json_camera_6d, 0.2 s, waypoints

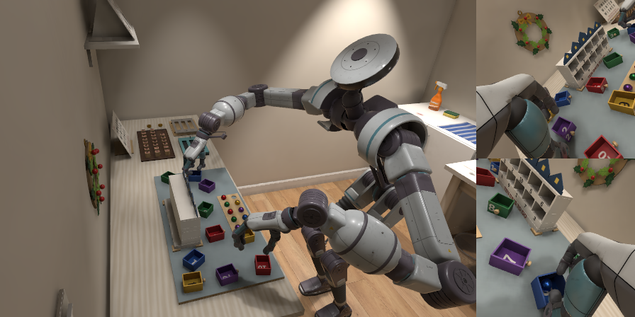R -211 67 1570, -7 87 49, -66 33 -67, 18, tips 24 31 133, 26 84 135, 9 54 93. L 52 275 1031, -20 83 52, 96 28 -7, 58, tips 21 -19 153, 30 -97 155, 6 -97 154. Base. Camera 909, 5 -86 -51
{"right": {"position": [-0.211, 0.067, 1.570], "rotation": [0.747, 0.369, -0.553, -0.661, 0.329, -0.674], "gripper": 0.018, "thumb": [0.024, 0.031, 0.133], "index": [0.026, 0.084, 0.135], "middle": [0.009, 0.054, 0.093]}, "left": {"position": [0.052, 0.275, 1.031], "rotation": [0.205, -0.487, 0.849, 0.958, 0.277, -0.073], "gripper": 0.058, "thumb": [0.021, -0.019, 0.153], "index": [0.030, -0.097, 0.155], "middle": [0.006, -0.097, 0.154]}, "base": [0.000, 0.000, 0.000]}

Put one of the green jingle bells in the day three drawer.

{"right": {"position": [-0.210, 0.057, 1.562], "rotation": [0.747, 0.369, -0.553, -0.661, 0.329, -0.674], "gripper": 0.018, "thumb": [0.024, 0.031, 0.133], "index": [0.026, 0.085, 0.135], "middle": [0.009, 0.054, 0.092]}, "left": {"position": [0.052, 0.275, 1.031], "rotation": [0.205, -0.487, 0.849, 0.958, 0.277, -0.073], "gripper": 0.058, "thumb": [0.021, -0.019, 0.153], "index": [0.030, -0.096, 0.154], "middle": [0.006, -0.097, 0.154]}, "base": [0.000, 0.000, 0.000]}
